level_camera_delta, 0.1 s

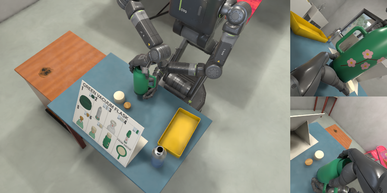R -10 955 711, 2 100 -2, -86 3 51, 72, tips 17 0 125, 21 85 126, 4 89 125, -12 86 122, -27 84 109. L -3 1111 717, -92 3 -40, -40 1 92, 96, tips 15 12 123, 23 -106 124, 6 -106 125, -10 -41 66, -22 -40 59. Base. Camera 1926, 2 86 51, 100 -2 0

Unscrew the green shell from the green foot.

R500498500500500500485t501544495i499476497m501486498r501492500 L500501500500500500499t500492502i500504501m500505500r500500500l500500500 B500500500
